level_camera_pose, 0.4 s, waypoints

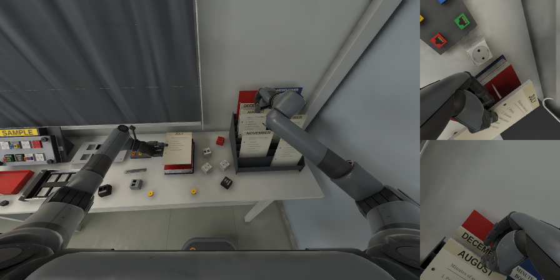R 229 405 550, -2 91 42, -3 -42 91, 16, tips 16 31 123, 25 63 124, 6 63 124, -14 63 121. L -243 620 467, 99 -6 10, -5 -100 -7, 0, tips 16 -36 123, 24 -52 124, 6 -52 123, -13 -52 120. Base. Head 0 50. Camera 721, 0 77 64, 100 0 0
R557601388498591542497458591016t500500500i500500500m500500500r500500500 L439655367599494510495400493000t500500500i500500500m500500500r500500500 B500500500 E500500

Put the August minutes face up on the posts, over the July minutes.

R557603388498591541496459591016i500500501m500499500 L439657367599495509495400493000t504471486i499517492m500507497r500503499
